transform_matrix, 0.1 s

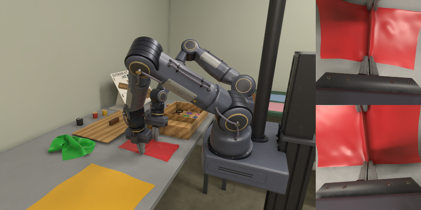R 438 13 14, 0 17 -99, 100 0 0, 3. L 436 153 15, 0 -26 -97, -100 0 0, 3. Base. Camera -9 913 510, 41 -86 -30, -90 -43 1
right matrix: 0.005 1.000 -0.004 0.438 0.985 -0.004 0.171 0.013 0.171 -0.005 -0.985 0.014; gripper: 0.003
left matrix: 0.003 -1.000 -0.001 0.436 -0.966 -0.002 -0.260 0.153 0.260 0.002 -0.966 0.015; gripper: 0.003
base: 0.000 0.000 0.000

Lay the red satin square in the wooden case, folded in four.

right matrix: 0.005 1.000 -0.004 0.439 0.985 -0.004 0.170 0.012 0.170 -0.005 -0.985 0.018
left matrix: 0.005 -1.000 -0.005 0.436 -0.966 -0.003 -0.259 0.153 0.259 0.006 -0.966 0.018
